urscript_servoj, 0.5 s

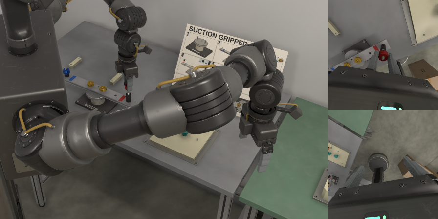R joints 126 25 -126 89 -72 33 148, 573 -267 418, 0 0 -100, 0 -100 0, 110. L joints 87 60 -112 123 -70 -14 155, 383 379 154, 0 0 -100, 8 -100 0, 26. Torso joints 939. Base. Camera 104 -1017 1311, 22 71 -67, 96 -26 3
servoj([2.1976, 0.4404, -2.2039, 1.5466, -1.2519, 0.5679, 2.5882]) # right
rq_move(0) # right
servoj([1.5211, 1.0471, -1.9515, 2.1415, -1.2195, -0.2411, 2.7066]) # left
rq_move(194) # left
set_torso([0.939])
set_base([0.000, 0.000, 0.0000])

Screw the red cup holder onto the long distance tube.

servoj([1.4984, 1.0454, -1.9542, 2.1256, -1.2004, -0.2583, 2.6873]) # left
rq_move(255) # left
set_base([0.000, 0.000, 0.0002])
